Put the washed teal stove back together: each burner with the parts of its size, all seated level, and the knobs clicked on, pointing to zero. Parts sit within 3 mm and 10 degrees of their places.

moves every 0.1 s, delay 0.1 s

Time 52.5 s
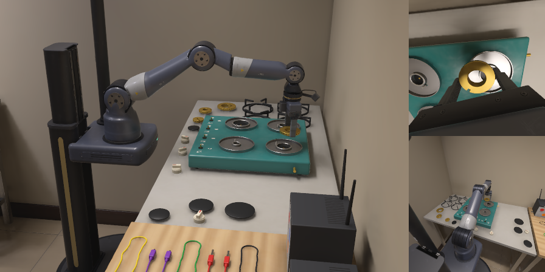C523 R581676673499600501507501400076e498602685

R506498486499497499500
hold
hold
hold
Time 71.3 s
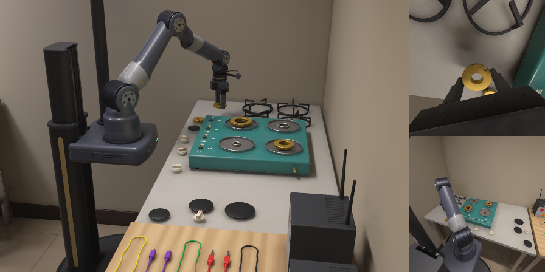C523 R519688789500600500527500404062e466582742

R519491476500518500500
R519490476500518500500
R519490476500519500500
R519490475500519500500
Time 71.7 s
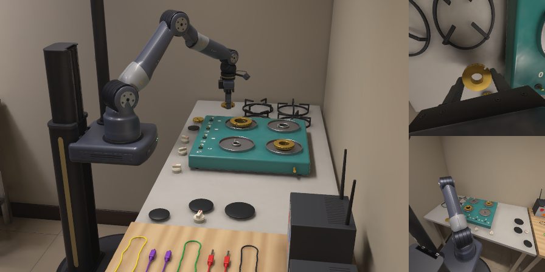C523 R527685778500600500498500400062e470580736

R519490475500519500500
R518491476500519499500
R519491476500519499500
R519491476500518500500
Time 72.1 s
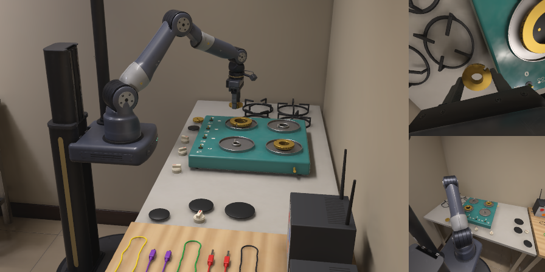C523 R536681768500600500469500405062e473580730

R518493476500518500500
R518493475499519500500
R519492475499519500500
R519493476500519500500
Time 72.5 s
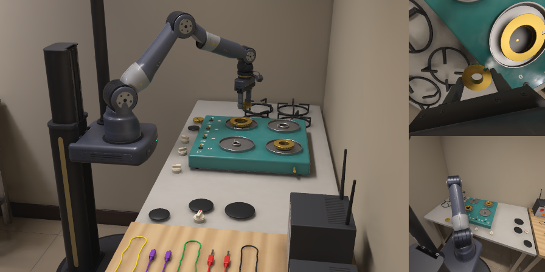C523 R545678758499600499444499417062e476580725

R518494476500519499500
R519494475500519499500
R519496475500519500500
R519497475500519500500
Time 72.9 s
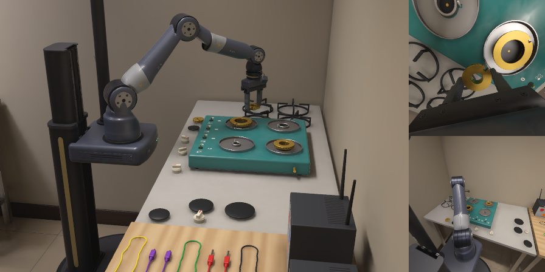C523 R553676747500600499422500437062e480582720

R518498476500518500500
R518499476500518499500
R518499476500519499500
R518499475500519500500
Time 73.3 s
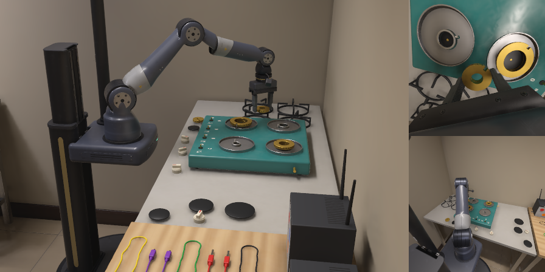C523 R562676737500600499408500462062e485586716

R518499475500519500500
R519499475500519500500
R519498475500519500500
R518499476500519499500
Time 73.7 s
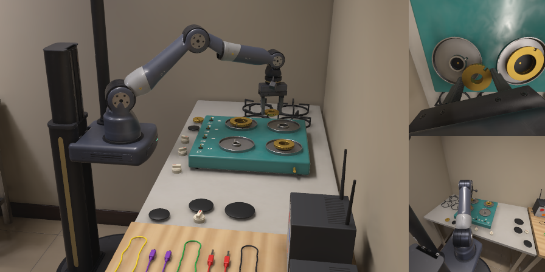C523 R571676726499600500401499490062e491591711

R518499476500519499500
R517499477500517500500
R514499481500514500500
R510499486500511500500
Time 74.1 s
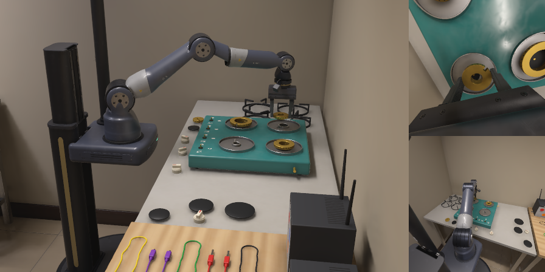C523 R579676717499600500401499517062e496599706

R504499493
R501499497
R499498499500500499500
hold
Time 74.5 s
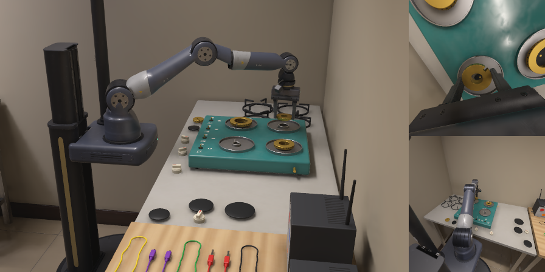C523 R581676714499600500403499524062e498602705

hold
R500501508
R502503516
R502505516500501500500
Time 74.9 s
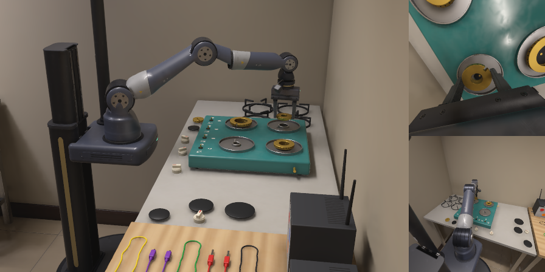C523 R581676716500600500403500524062e498602705

R501506512
R501508508
R500510505
R500510502
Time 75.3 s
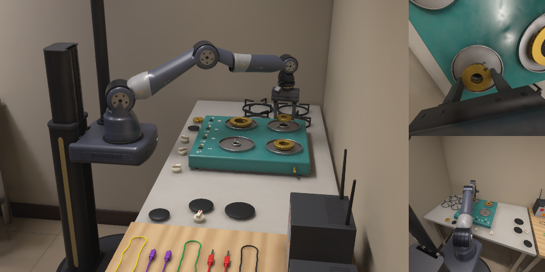C523 R582680721499600500403500525062e500606708

R499511500
R499512499
R499511499
R499506499
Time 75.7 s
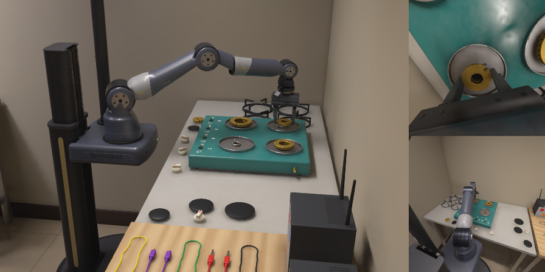C523 R582686722499600500403499525062e501608709

hold
hold
R499500499500500500511
hold
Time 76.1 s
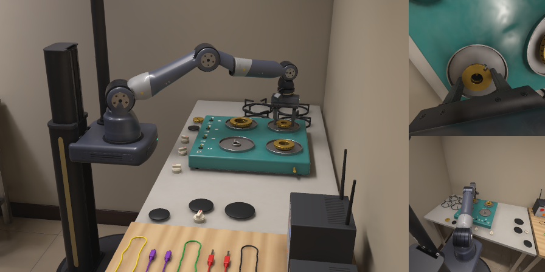C523 R582686722499600500403499525063e501609709

R499499500
hold
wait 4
R499498499
hold
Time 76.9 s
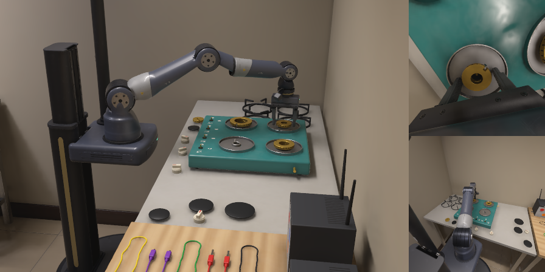C523 R582687722499600500403499525073e501609709

hold
hold
R497489500
R493479503
R479477512
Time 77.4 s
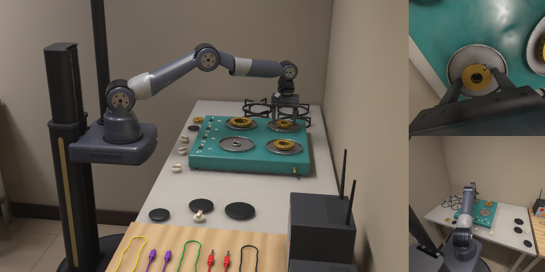C523 R582685722499600500403499525073e500608709

R465484521500501500494
R456490526
R453496527500501500500
R454499527
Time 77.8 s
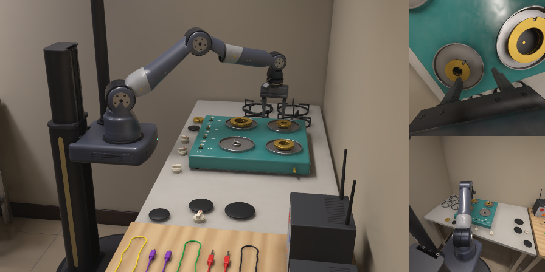C523 R569678730500600499403500526067e491592712

R454500528500501500500
R453500528
R454501527501501501500
R454503528501502501500
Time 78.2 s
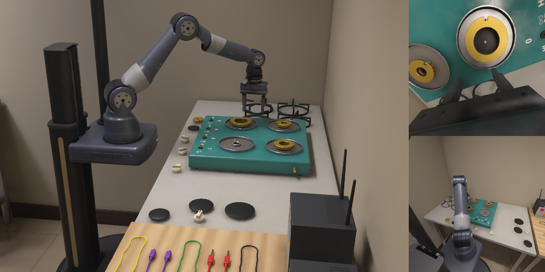C523 R549678743500600499404501527067e478579717

R454504528
R453505528500501500500
R453505528
R454505528500501501500
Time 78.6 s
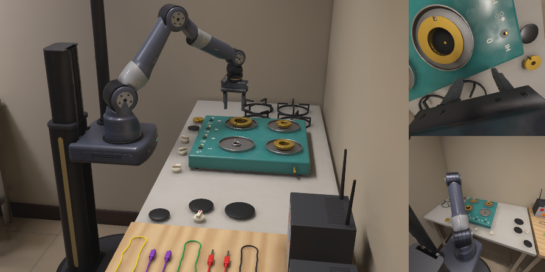C523 R529680755500600499404500529067e468572722

R454506527
R454509528501501500500
R455513527501501500500
R459521525500501500500
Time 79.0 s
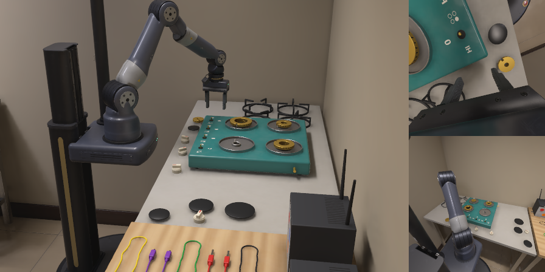C523 R509683767500600499405500530067e459569728

R464527522500501501500
R472525516
R482517510
R490509505
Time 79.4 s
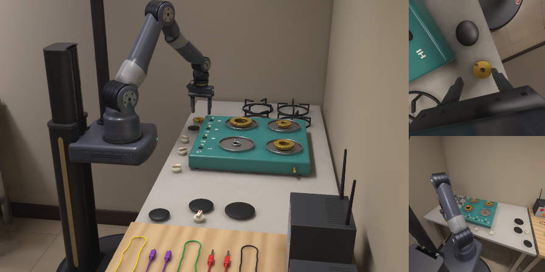C523 R494693777499600499405500532067e456571736

hold
hold
R500499499
hold
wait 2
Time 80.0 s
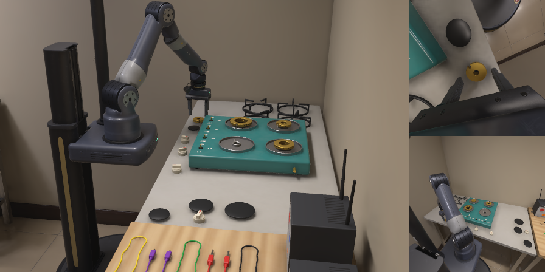C523 R492696778499600499405499532067e455572738

R500500499
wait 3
R500504498
R499509497
R499512498
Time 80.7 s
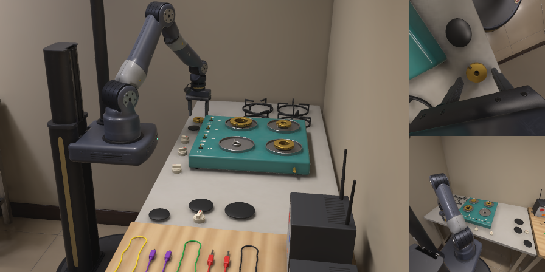C523 R492697778499600499405499532067e456573738

R499513499
R499510499
R500504499
R500501499
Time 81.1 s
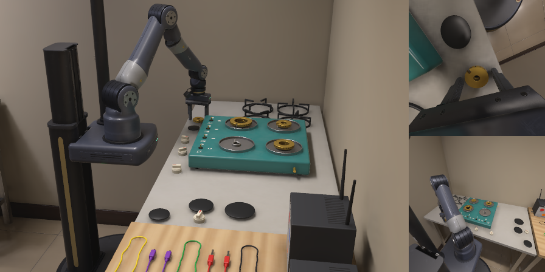C523 R491702778499600499405499532067e458575740

hold
R499500499500500499470
hold
hold
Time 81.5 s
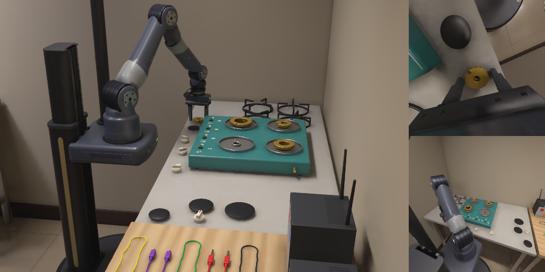C523 R491702778500600499405500532059e458575740

R500499499
hold
hold
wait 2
R500487498500499500500
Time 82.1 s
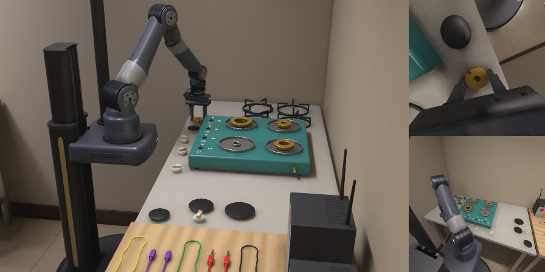C523 R492702778500600499405500532050e458575740

R501474496500497500500
R503461489500491500500
R506455482500485500500
R507462479500482500500
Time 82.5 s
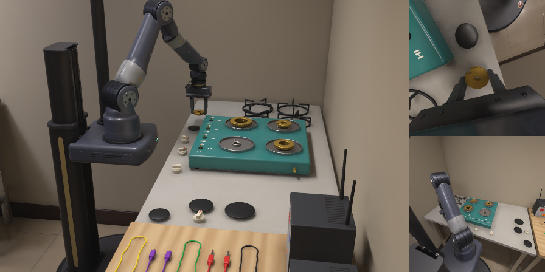C523 R493690775500600500403500522050e454570735

R508474478500481500500
R508485478500481500500
R508492478499481500500
R508495478499481500500
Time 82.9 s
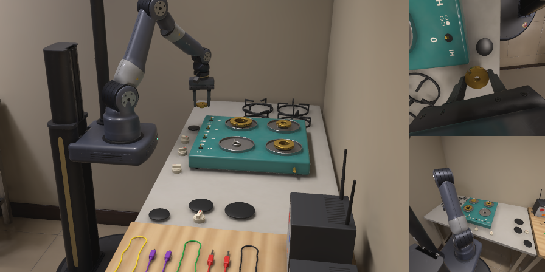C523 R496680766500600500400500494050e450564725

R508495479500481500500
R508495478500480500500
R508495478500480500500
R508496478500481500500
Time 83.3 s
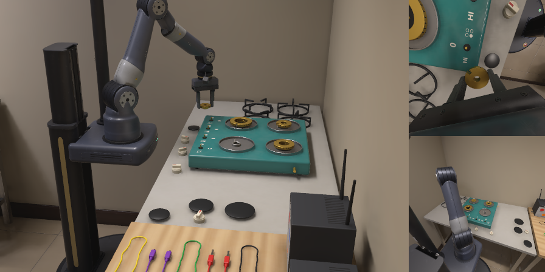C523 R500678756500600500406500465050e450562720

R508497479500481499500
R508498478500481499500
R508499478500481500500
R508499478499481500500
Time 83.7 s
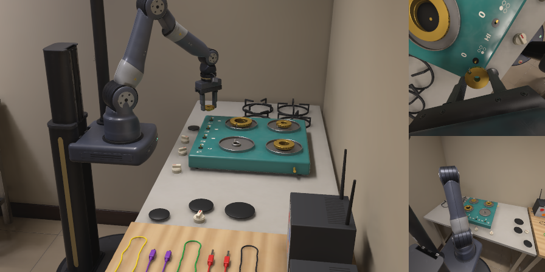C523 R504677747500600500420500440050e450561716

R508499478499480500500
R507498478500480500500
R508498479500481500500
R508499478500481499500
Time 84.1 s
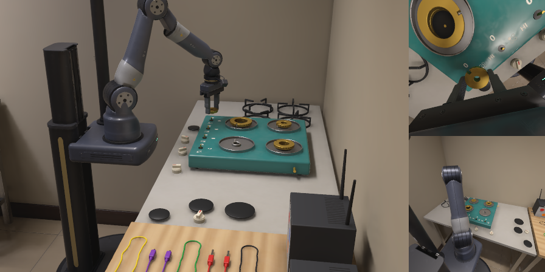C523 R507677738500600500442500419050e451560712

R508499478500481500500
R508498478500481500500
R508499479500481500500
R508499478500480499500
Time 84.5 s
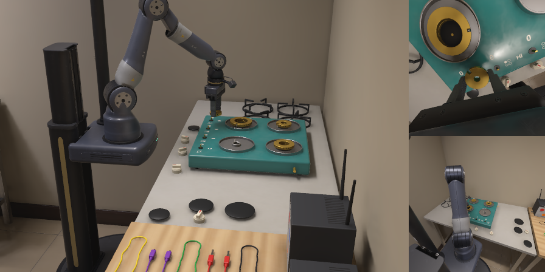C523 R511677729500600501467501406050e452560708

R508499478499480500500
R507498478499481500500
R508499479500481500500
R508499478500480500500
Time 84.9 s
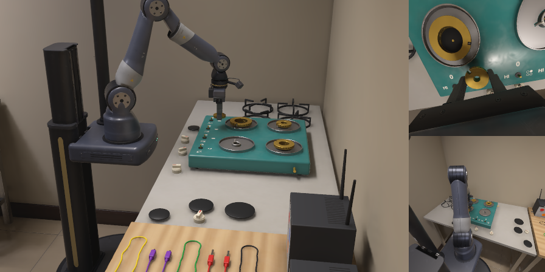C523 R515676720500600500496500400050e454560705

R507499478500481500500
R507498478500481500500
R508499479499481500500
R508499479499481500500
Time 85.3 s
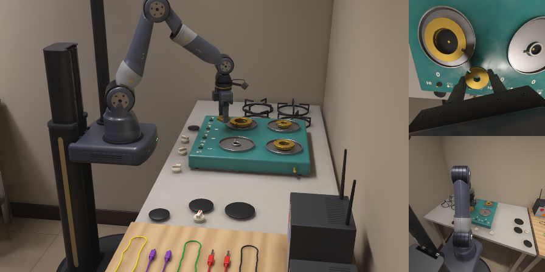C523 R518676711500600501525501403050e455561701

R507499478500481500500
R507498478500481499500
R508498479500481499500
R508499479500480500500
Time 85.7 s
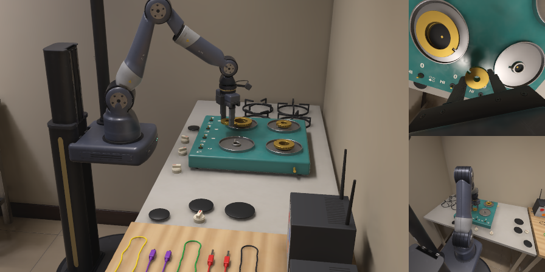C523 R522676701500600501552501415050e458562698

R507499478499480500500
R507499479499481500500
R507499479500481500500
R508499478500481500500
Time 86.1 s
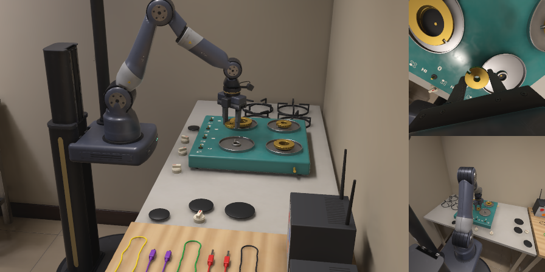C523 R526676692499600500575501434050e460563695

R508498479499481500500
R508498479499480500500
R507499479500481500500
R506499483500485500500
